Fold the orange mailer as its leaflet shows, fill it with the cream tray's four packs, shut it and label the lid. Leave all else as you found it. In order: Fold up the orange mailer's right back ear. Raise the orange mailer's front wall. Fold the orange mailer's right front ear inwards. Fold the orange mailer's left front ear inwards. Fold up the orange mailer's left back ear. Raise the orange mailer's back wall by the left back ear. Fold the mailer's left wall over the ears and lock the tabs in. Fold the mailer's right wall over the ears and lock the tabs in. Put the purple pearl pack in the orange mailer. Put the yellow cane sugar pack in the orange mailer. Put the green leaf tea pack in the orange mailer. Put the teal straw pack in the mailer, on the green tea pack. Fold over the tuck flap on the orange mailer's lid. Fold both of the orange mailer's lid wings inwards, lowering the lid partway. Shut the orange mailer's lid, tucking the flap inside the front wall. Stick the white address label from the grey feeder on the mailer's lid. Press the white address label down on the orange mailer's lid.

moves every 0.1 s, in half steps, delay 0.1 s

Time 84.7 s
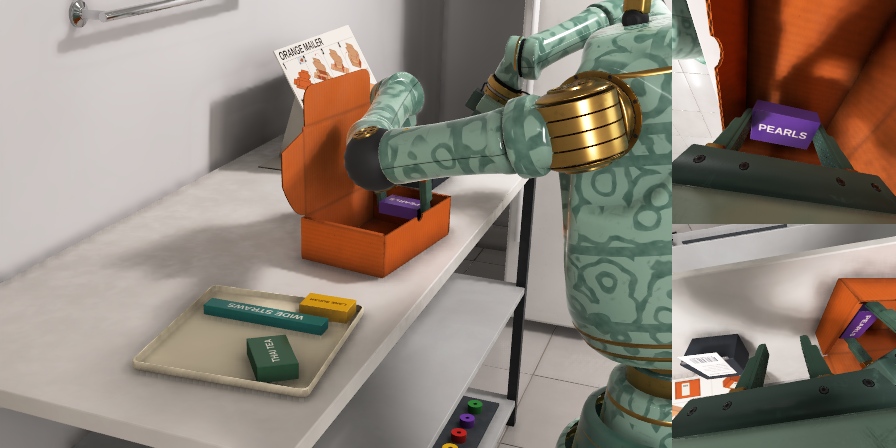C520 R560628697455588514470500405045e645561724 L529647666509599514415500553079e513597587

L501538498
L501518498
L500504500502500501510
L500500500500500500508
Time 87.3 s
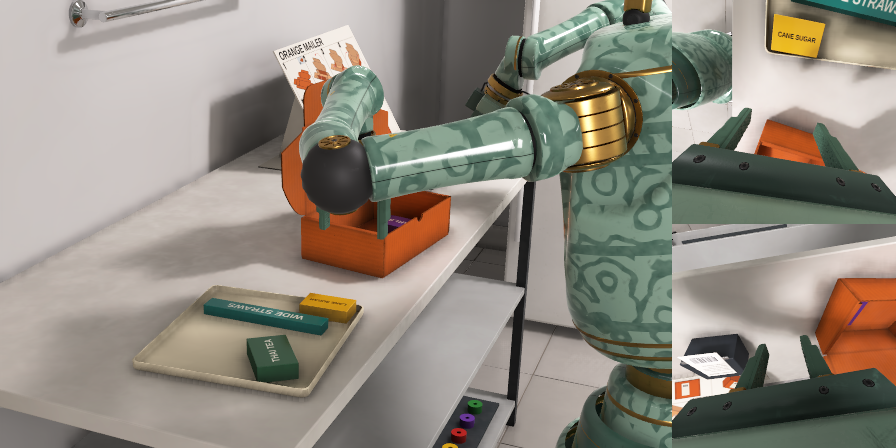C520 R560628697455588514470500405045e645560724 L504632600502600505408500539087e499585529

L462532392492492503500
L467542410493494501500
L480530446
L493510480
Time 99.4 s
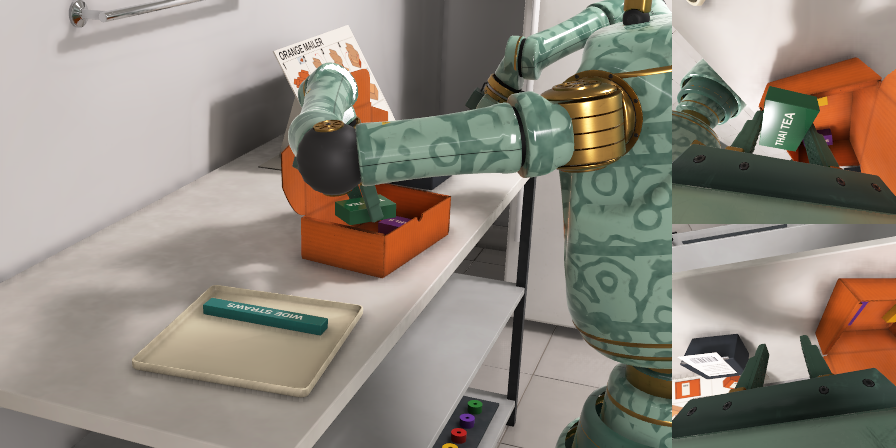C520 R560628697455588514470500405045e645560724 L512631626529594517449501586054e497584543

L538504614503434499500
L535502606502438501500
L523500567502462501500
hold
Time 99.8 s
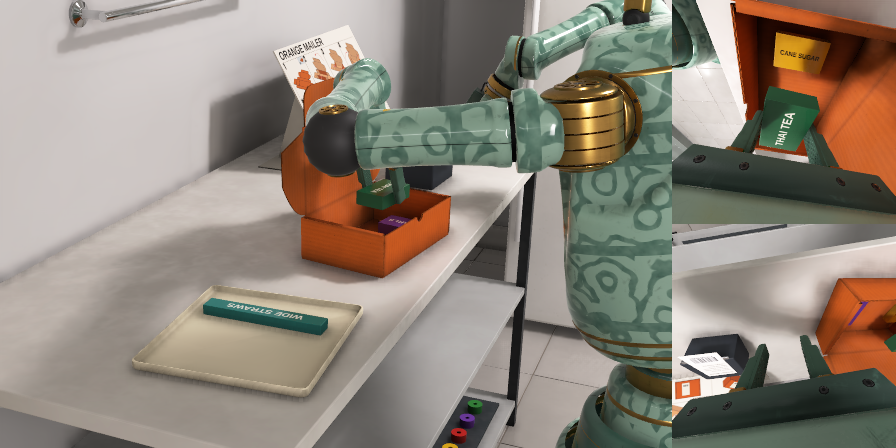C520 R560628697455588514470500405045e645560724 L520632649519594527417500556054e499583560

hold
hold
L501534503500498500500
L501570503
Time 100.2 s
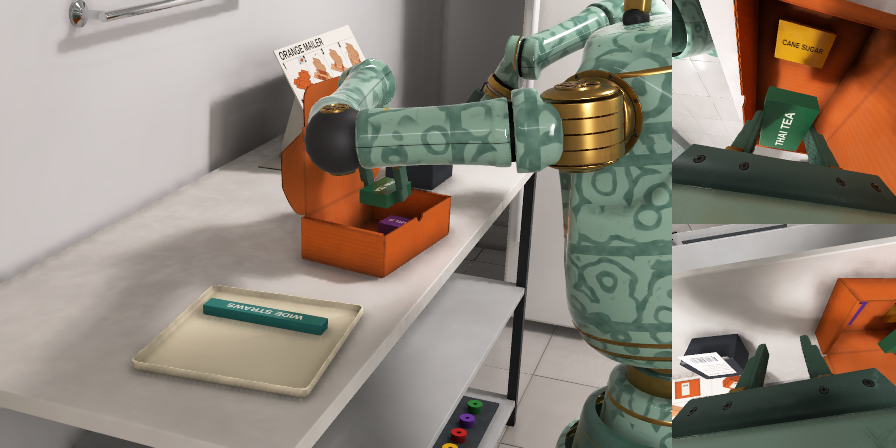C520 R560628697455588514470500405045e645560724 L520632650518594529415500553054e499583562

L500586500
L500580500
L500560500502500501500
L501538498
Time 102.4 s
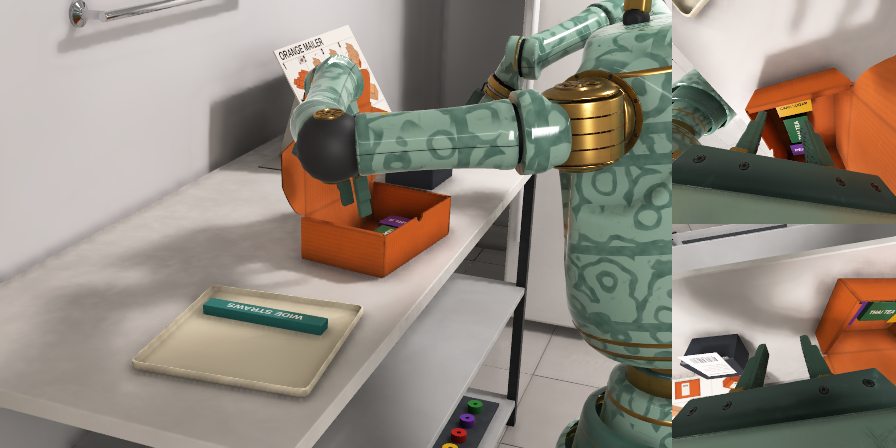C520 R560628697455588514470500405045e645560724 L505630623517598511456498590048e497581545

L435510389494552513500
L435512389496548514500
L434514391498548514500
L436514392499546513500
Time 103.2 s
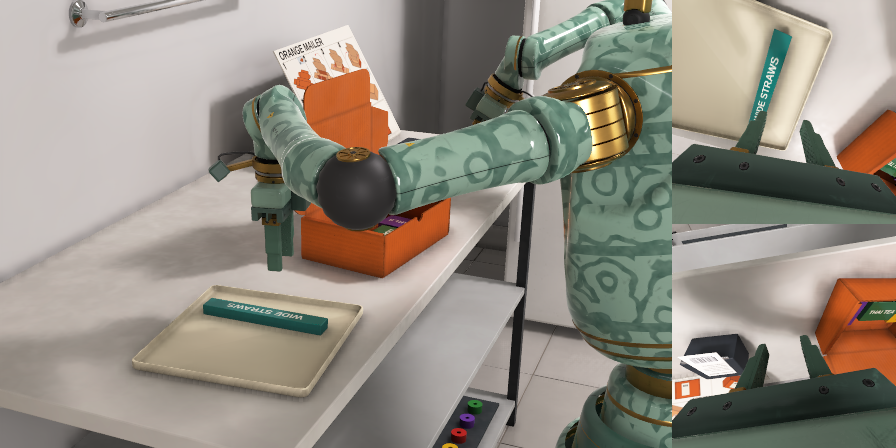C520 R560627697455588514470500405045e645560724 L477637578502600501526499596048e505585512

L491510485499506502500
hold
hold
L501524498500500500497
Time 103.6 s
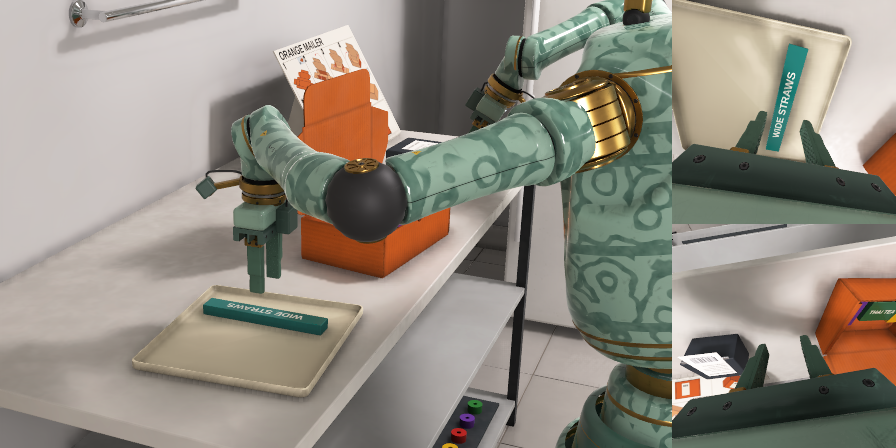C520 R560628697455588514470500405045e645560724 L473641572500600500534500594048e507586508

L499548497
L499548497
L500538500
L500532500
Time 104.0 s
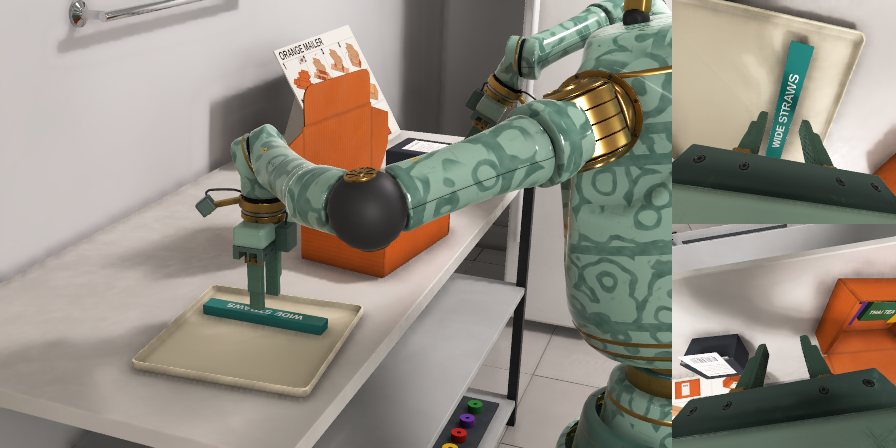C520 R560628697455588514470500405045e645560724 L473648571500600500535500594045e507589509

L500530500
L502518501
hold
hold
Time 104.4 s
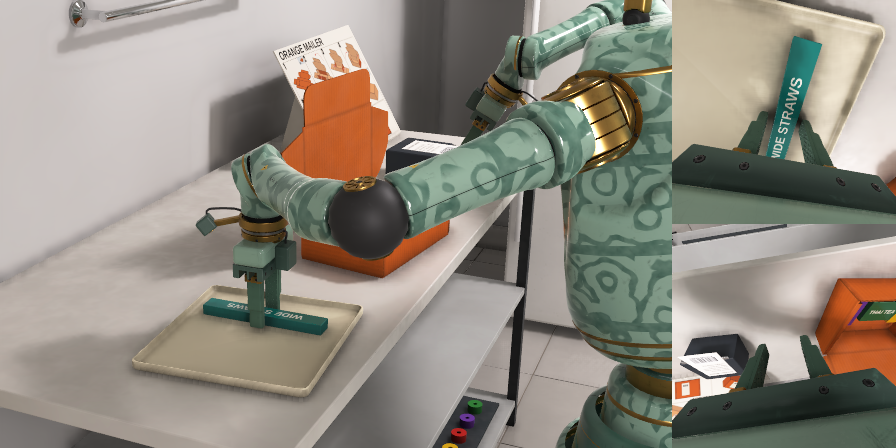C520 R560628697455588514470500405045e645560724 L473655571500600500535500594045e508592509

L501498498500500500495
hold
L500500500500500500495
hold
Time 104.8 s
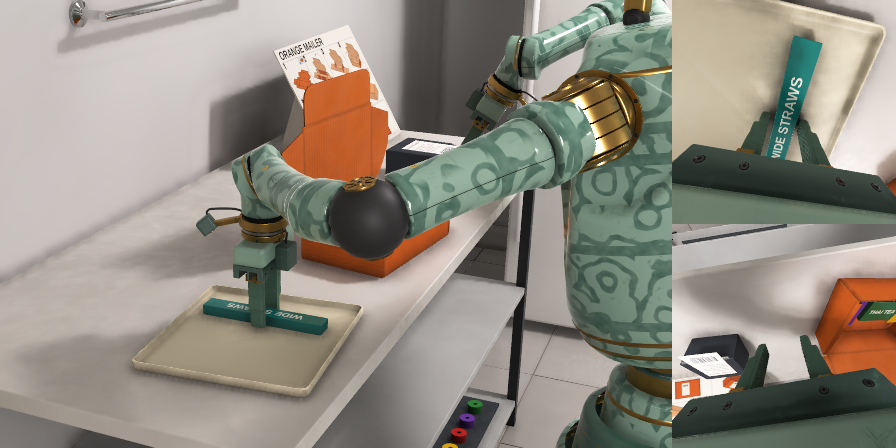C520 R560628697455588514470500405045e645560724 L473655571500600500535500594040e508592509

L500500500500502500495
hold
L501498498500500500495
hold
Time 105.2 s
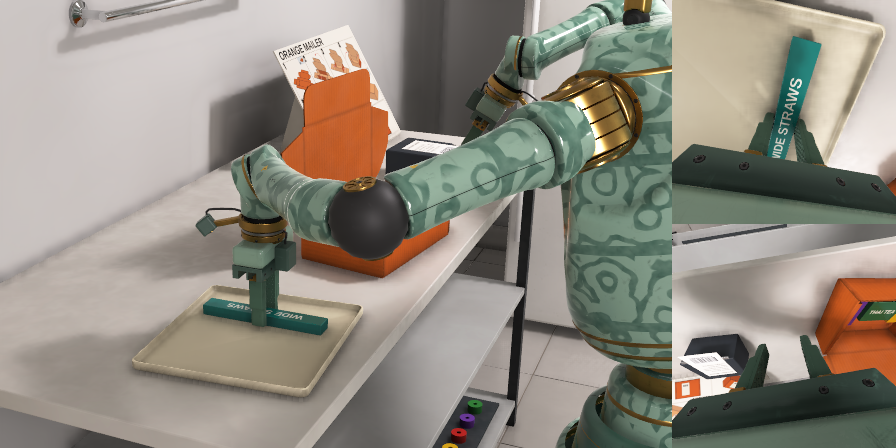C520 R560628697455588514470500405045e645560724 L472655571500600500535500594029e508592509

hold
L502498501
L502498501500500500495
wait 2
L500460500
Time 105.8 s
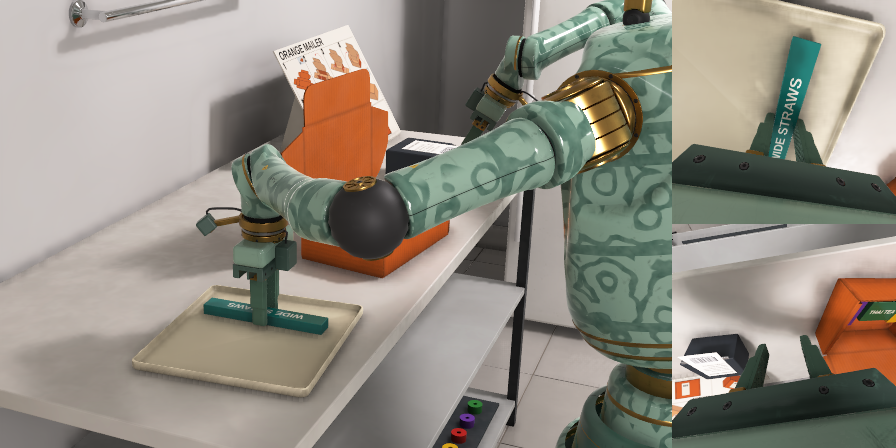C520 R560628697455588514470500405045e645560724 L473655571500600500535500594027e508592509

L503422503500498500500
L515408522500490500500
L527418542500482500500
L546446574500470500500
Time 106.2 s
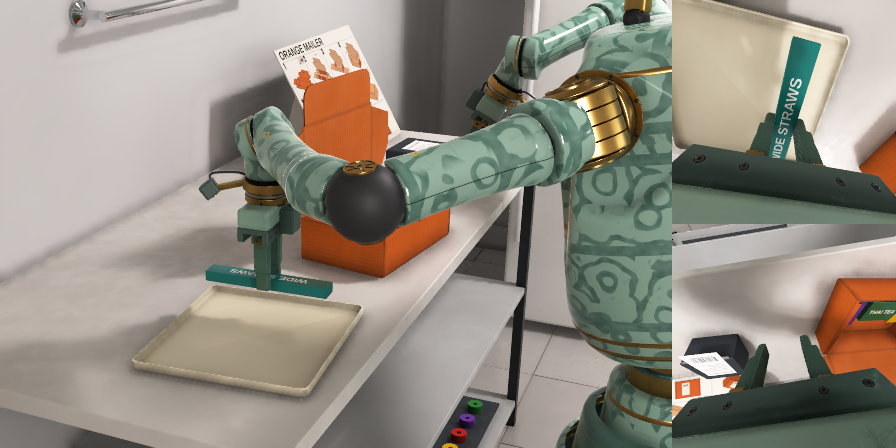C520 R560627697455588514470500405045e645560724 L475639575500600500530500595027e507587509

L561472601500460500500e467482566
L567486612499454497500e466486583
L567488612501452498500
L567488612500452500500
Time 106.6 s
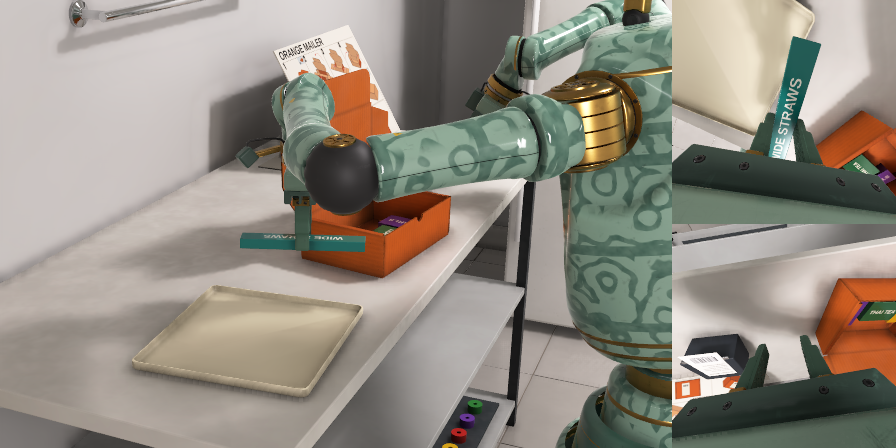C520 R560628697455588514470500405045e645560724 L487633596500600500500500600027e500583523

L568490610501450498500
L567492612503444499500
L567496612502442501500
L567498612500438500500
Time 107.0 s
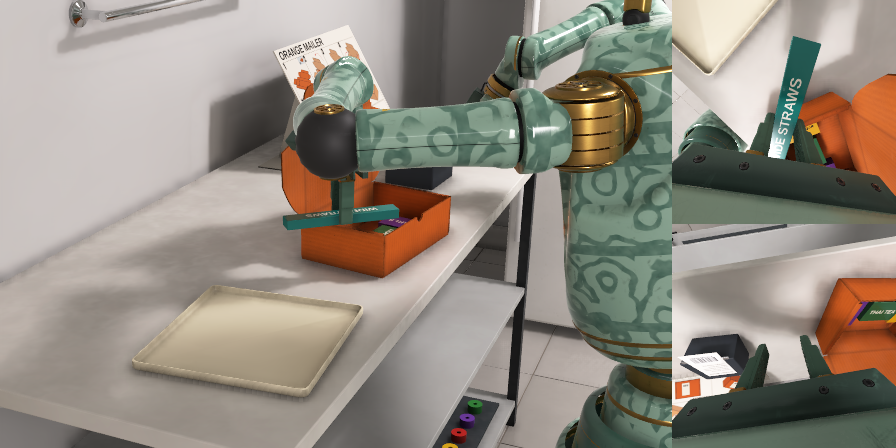C520 R560628697455588514470500405045e645560724 L502632620500600500462500592027e497579546

L568502610501434498500
L566504609503430499500
L560504602503434499500
L538502564502458501500
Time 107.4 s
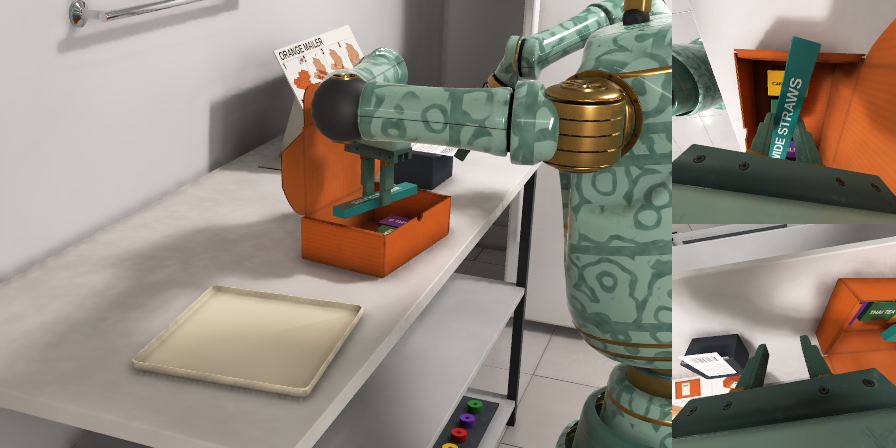C520 R560628697455588514470500405045e645560724 L517632644500600499422500563027e501574571

L513500521
L500500500503498499500
L499500497
L498504499
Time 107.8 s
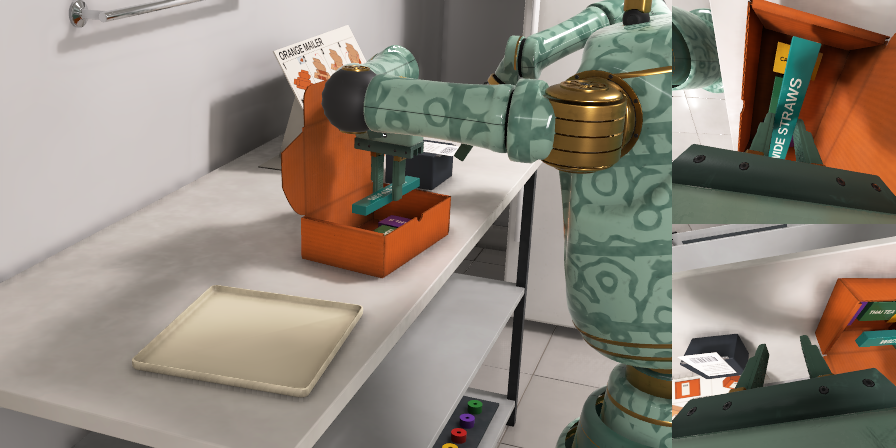C520 R559627697455588514470500405045e645560724 L520633650500600500415500553027e505573580

L500528500
L501552498
L500562500
L500556500
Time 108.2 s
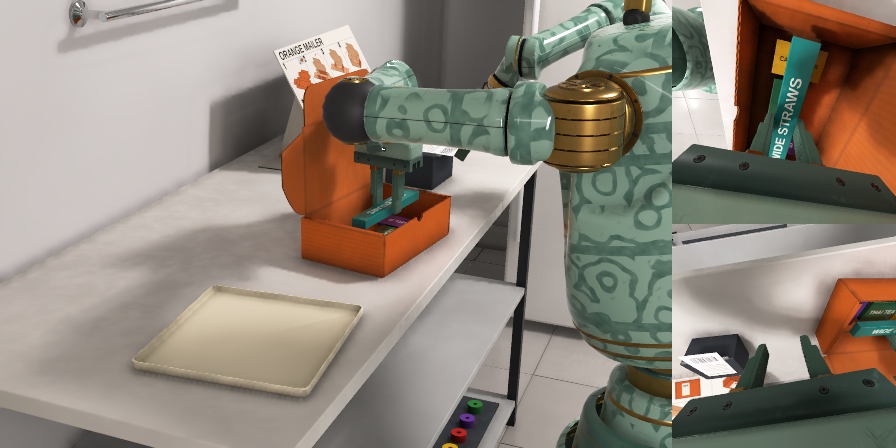C520 R560628697455588514470500405045e645560724 L520641650500600500415500553027e505577580

L501542498
L501528498
L500514500
L502504501500500500510
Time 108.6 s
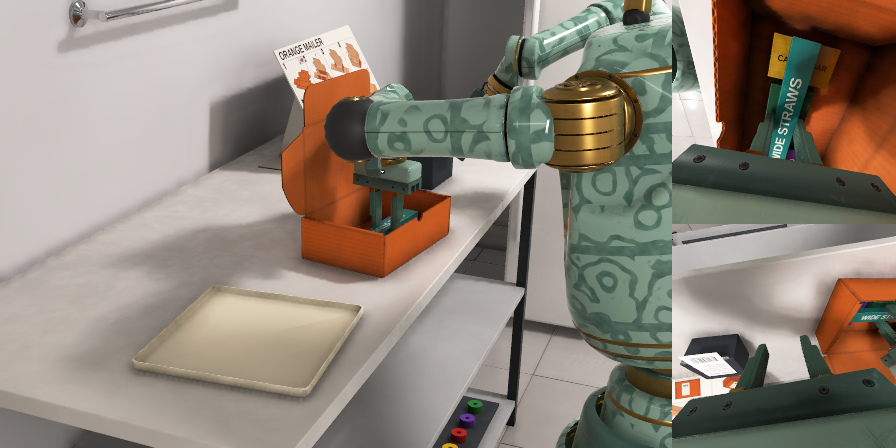C520 R560628697455588514470500405045e645560724 L520649649500600500415500553027e505584580

L500500500500500500508
L500500500
hold
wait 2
L501458498
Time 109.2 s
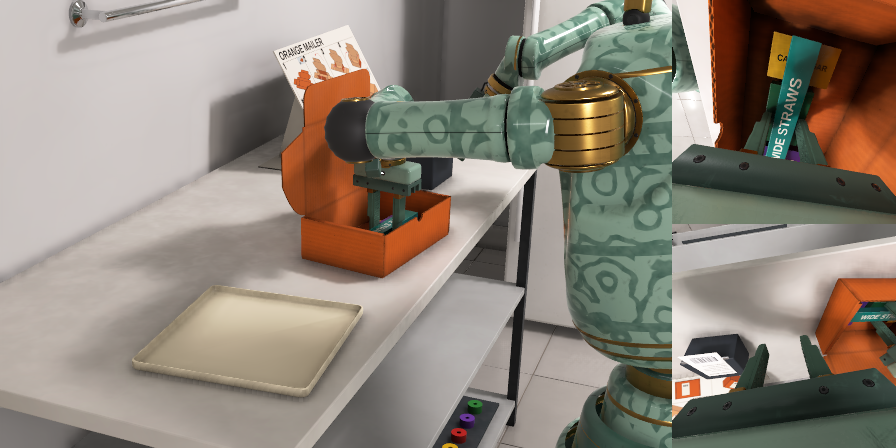C520 R560628697455588514470500405045e645560724 L520649650500600500415500553035e506584580

L501418498502496501503
L496412489507482499500
L491430481512466497500
L488458473519452495500
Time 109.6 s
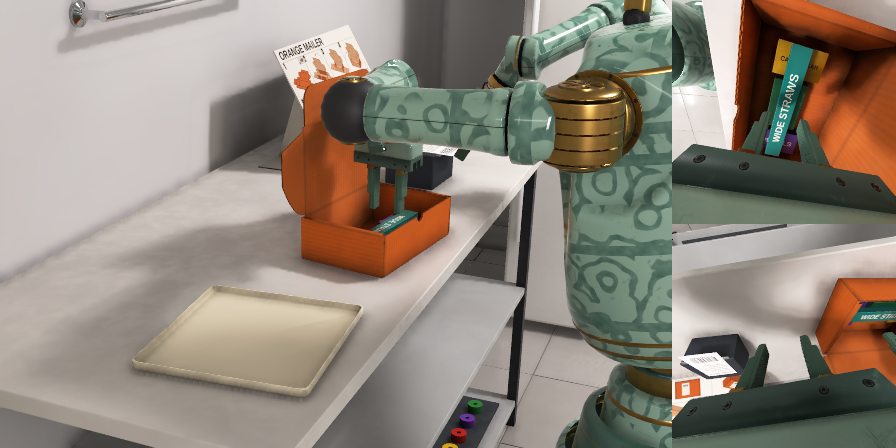C520 R560628697455588514470500405045e645560724 L519636649500600503412499548038e504576577

L485480469523444497504
L481490468525440498500
L479492467525438498500
L479494467524438500500
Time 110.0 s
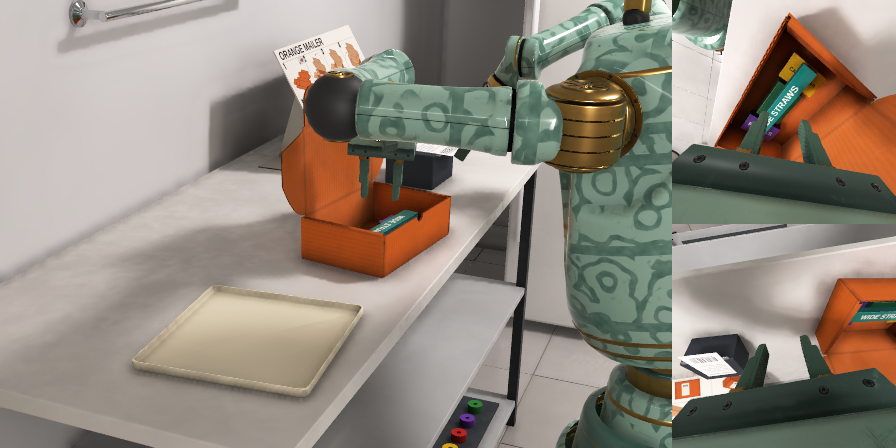C520 R560628697455588514470500405045e645560724 L516630643498598519401496509042e499572563

R496498494502502501500 L478496466525440502503
R471494472502510505500 L478498464524440506500
R443492445503518508500 L476500464522438510500e498506460
R431498433504522511500 L473500462521438511500
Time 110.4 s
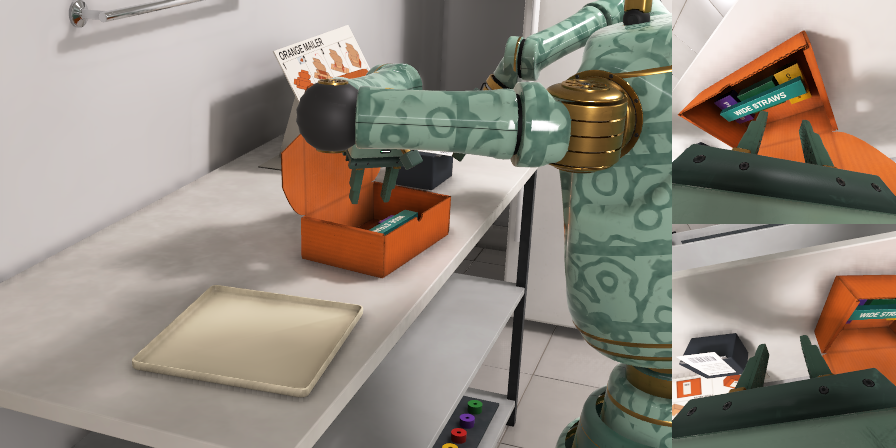C520 R557627695454587516467500406045e641559724 L511629636484593533407497463045e497572549

R431508433504524511500 L473502462520438513500
R435520435504524511500 L475500461520438513500
R438528441504522511500e377498447 L479500463520442513500
R462518462503512508500 L486500477513464510500
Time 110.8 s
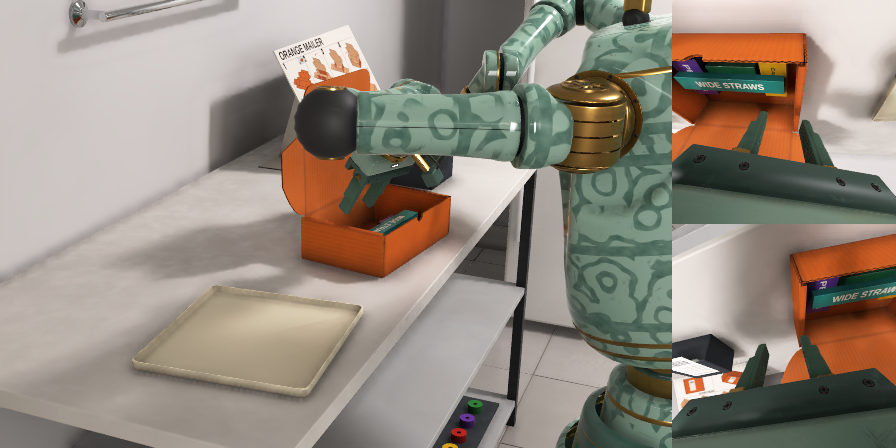C520 R542629681452583528451501413045e611555717 L505630627459584534434498425045e497573545

R488506486
L502498501500498500500
hold
hold
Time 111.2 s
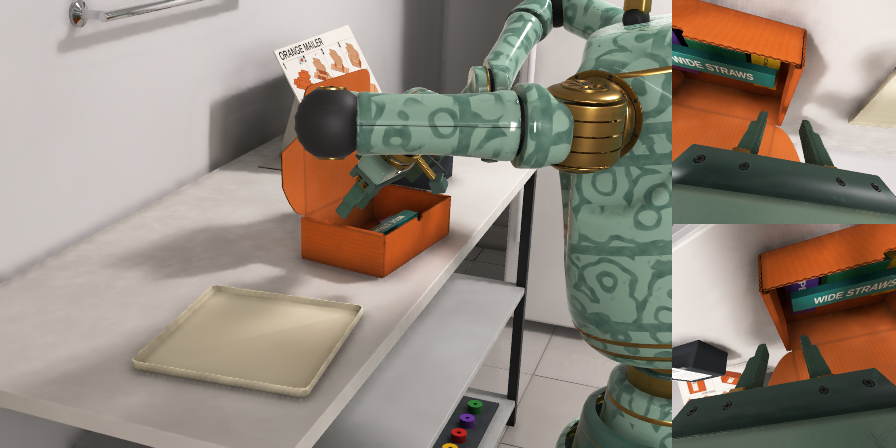C520 R536631676450581532446500416045e601555712 L503630625450580532447500415045e497573545

hold
L491526507500498500494
L478552515
L473564517500498500491
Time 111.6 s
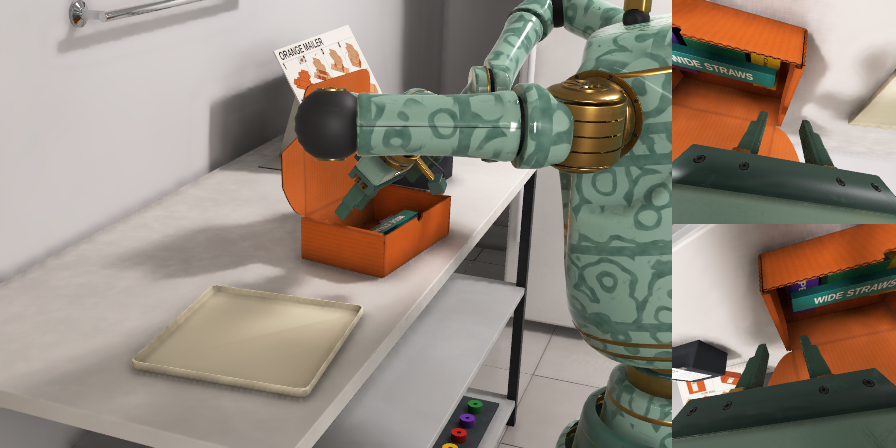C520 R536631676450581532447500415045e601555712 L502632625450581531447500415045e497574545

R500498500500502500500 L474558515500498500495
R503498499 L485536509500498500500
hold
hold
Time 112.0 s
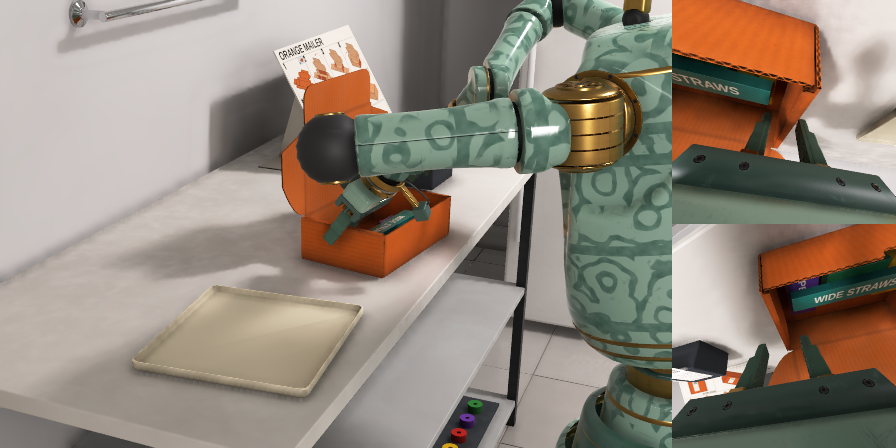C520 R536631676451581532446500416045e601555712 L497644628449581530449500414034e497582547

L501498498500500500491
hold
L502500501500500500491
hold
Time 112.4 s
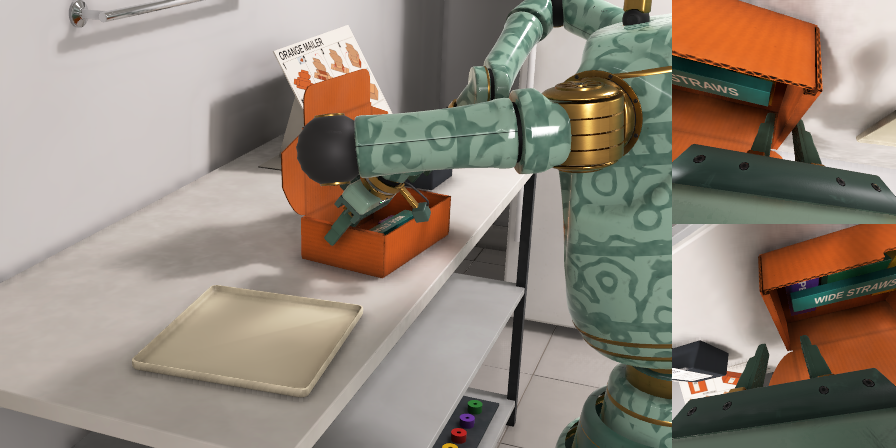C520 R537631676451581532446500416045e601555712 L497644628450581530449500414025e497582547

L500498500500500500493
hold
L501498498500500500496
hold
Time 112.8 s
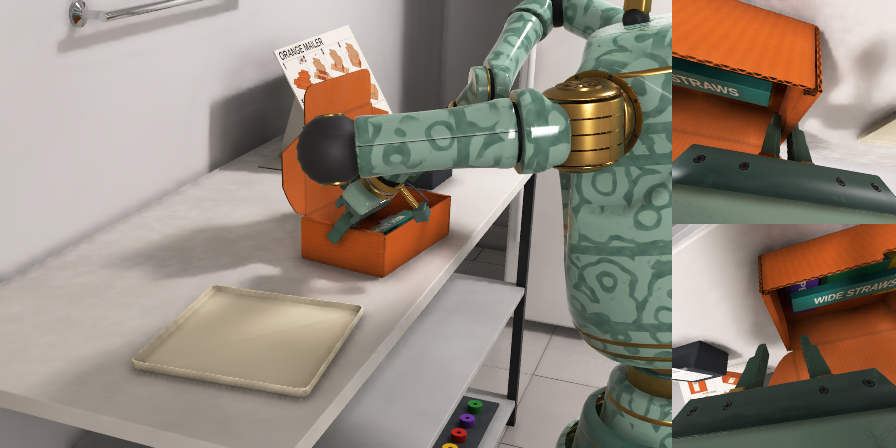C520 R537631676451581532446500416045e601555712 L497644628450581530449500414010e497582547

L497498501500500500496
L482498512
L464498524
L455498528
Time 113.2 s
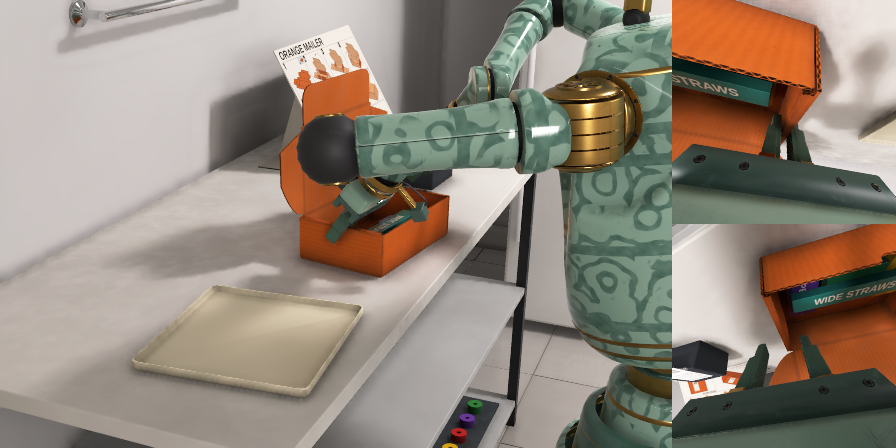C520 R537631676451581532446500416045e601555712 L496644629450581530448500414009e497582548

L458498526e500494515
L476498516
hold
hold
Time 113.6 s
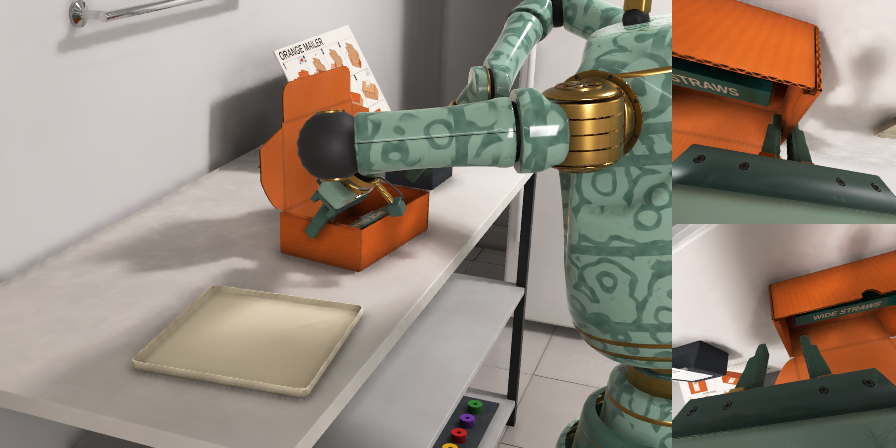C520 R536631676451581532446500416045e601555712 L488644634450581530448500414009e497582550

hold
L500498500
R501496503496502500500
R500482511471510492500
R498464519445520487500
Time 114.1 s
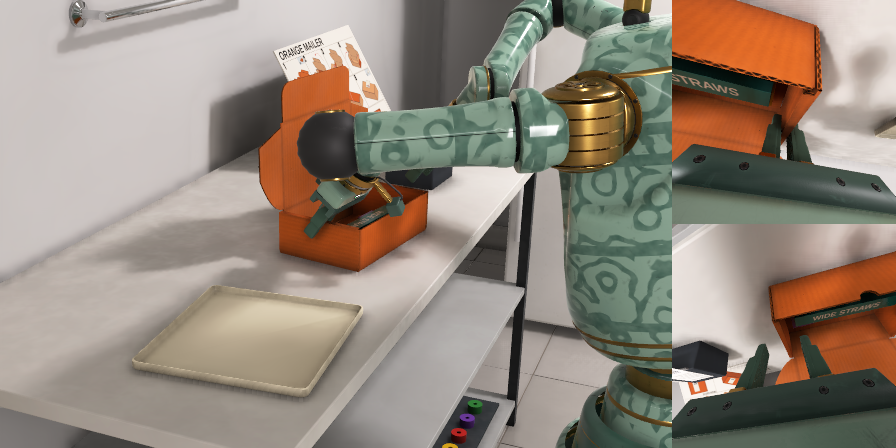C520 R536631677451581531445499416045e602555713 L487644635450581530448500414009e497582551

R495454522432524486500
R493450521428524484497
R493446521428524484500
R493446521430524485500
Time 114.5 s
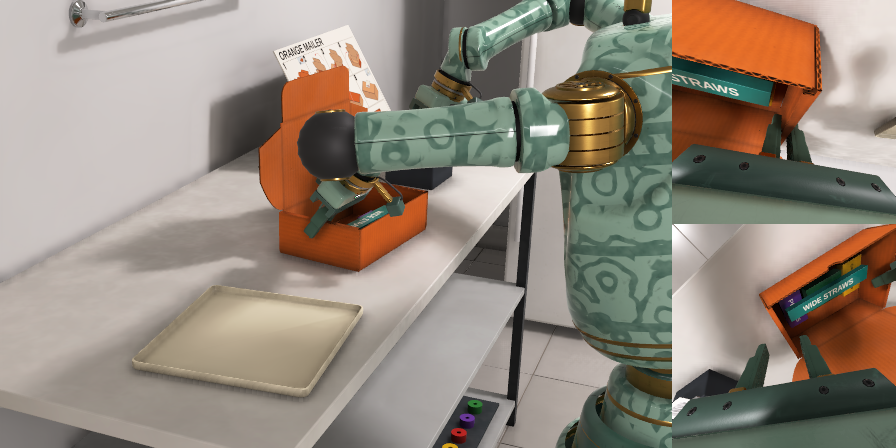C520 R536623681463593498431471434042e616555719 L487644635450581530448500414009e497582550

R493448521430524485500
R490446522428526484500
R486446522429526482500
R481448520431524483500e492542503
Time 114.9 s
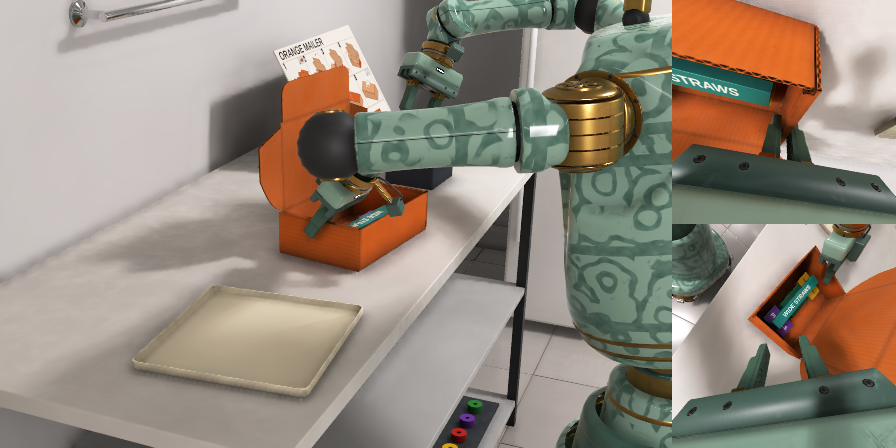C520 R534612686468584456417453471042e623560722 L487644635450581530448500414009e497582550

R476454516436520486500e482562501
R472460514440518487500e471590496
R464462513443520486500e459612484
R455464518437522484500e445614470
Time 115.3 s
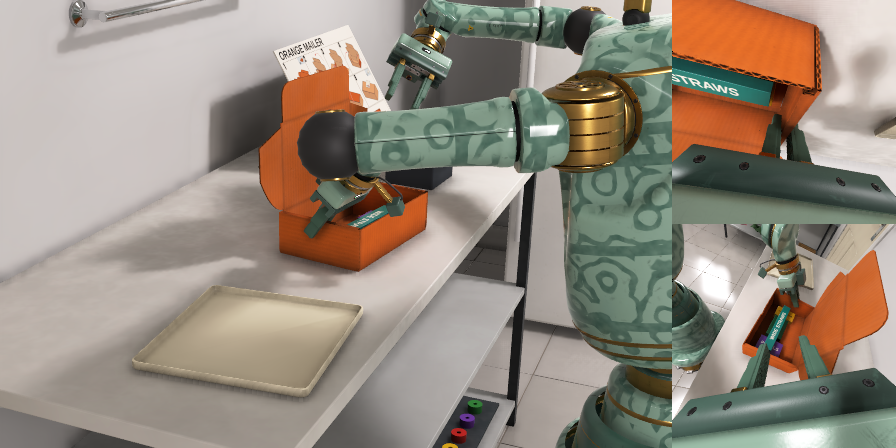C520 R528601690466559427410457507042e619573722 L487644635450581530448500414009e497582550

R447464521433522484500e436600457
R442466523431524483500e435578450
R438466517433524484494e441556450
R440470502443520486500e448540454
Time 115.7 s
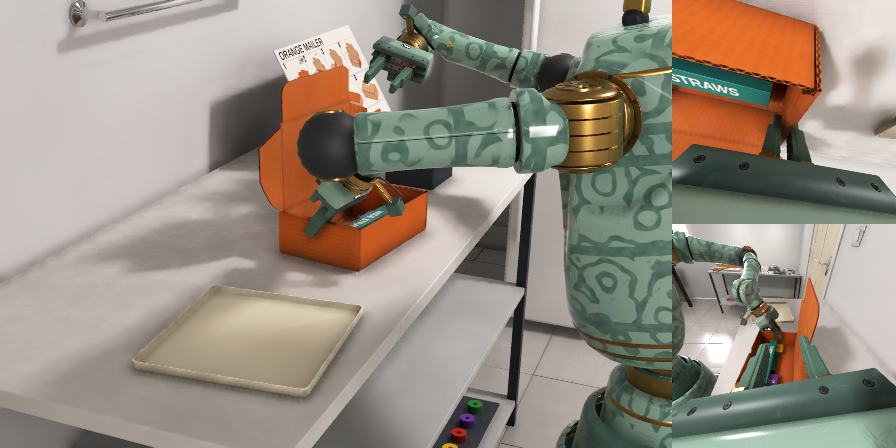C520 R517593696456524414411479540042e606594714 L487644635450581530448500414009e497582550

R446478483457514488491e458532460 L501498498
R455488463e469528467
R471496457494502498470e478522475
R488498473
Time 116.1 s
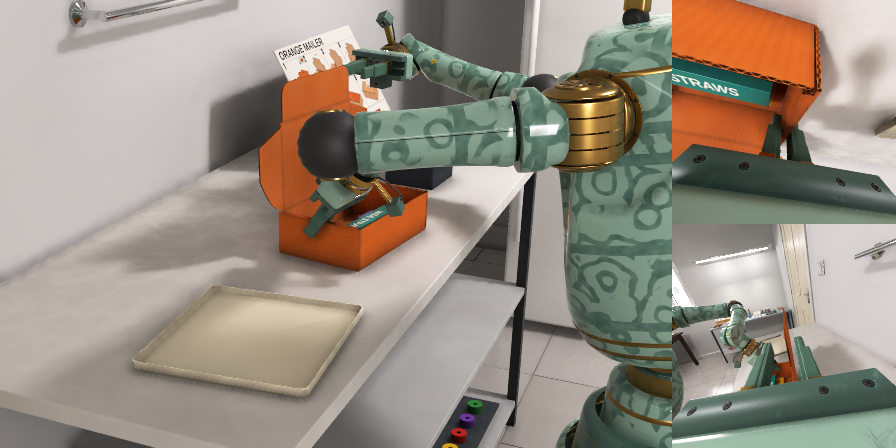C520 R505589694447500415415500553030e597601706 L487644635450581530448500414009e497582550

hold
hold
hold
hold
R502500496504500506500
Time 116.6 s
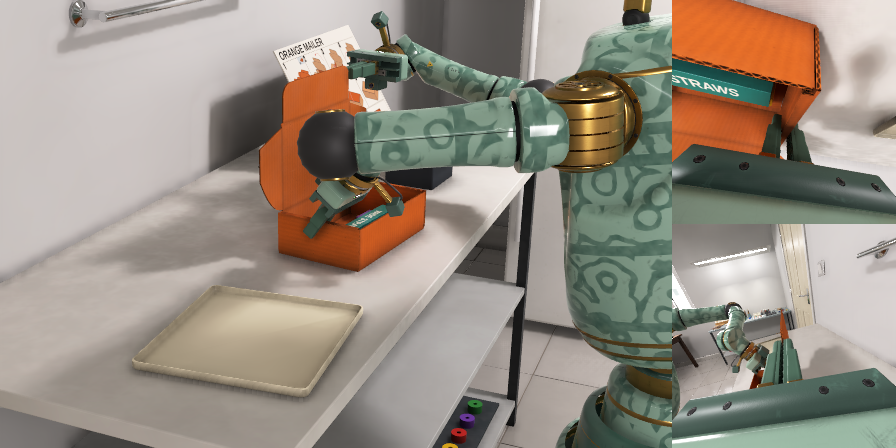C520 R504589691447500415415500553002e596602704 L487644634450581530449500414009e497582551

R506500492512500518500e500516491
R514502488519500532500e502528486
R519504486527500544500e508534486
R522508484534500556500
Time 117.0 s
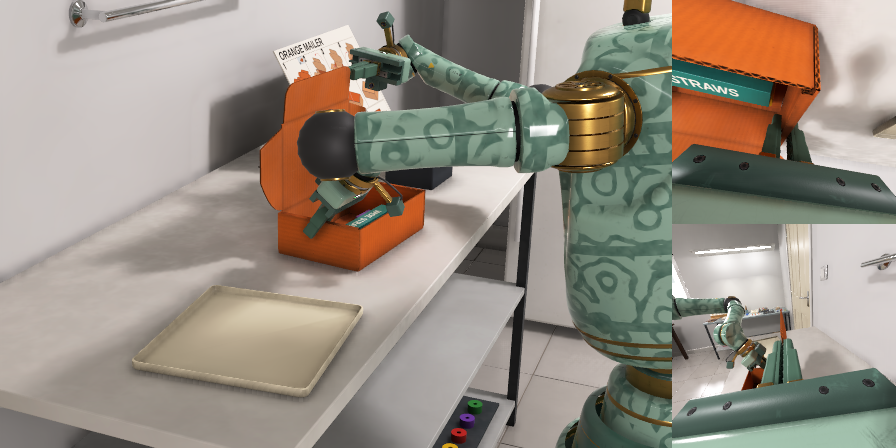C520 R505589690447500415416486553002e596605703 L487644634449581529449500414009e497582551

R523512482541500566500
R523518482545502572500
R522528484548502575500
R519534486551502579500
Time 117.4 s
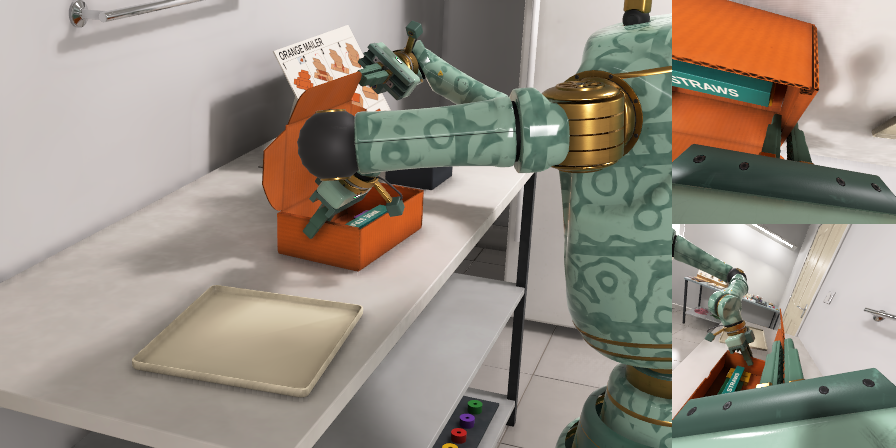C520 R510591687447499415435437542004e599613700 L487644634449581529450500413009e497582551

R514536488552500581500
R509536489552500581500e490530463
R505538493550502581500e486524461
R499536497551502579500e485516465
